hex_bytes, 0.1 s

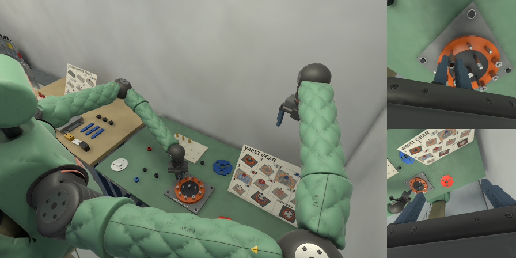R 346 550 592, 0 100 0, 69 0 -73, 110. L -111 1065 773, 0 100 0, 100 0 1, 15. Base. Camera 1159, -2 67 74, 100 3 0

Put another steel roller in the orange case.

8008008008008008000007FD80482F800800800FFF800800800
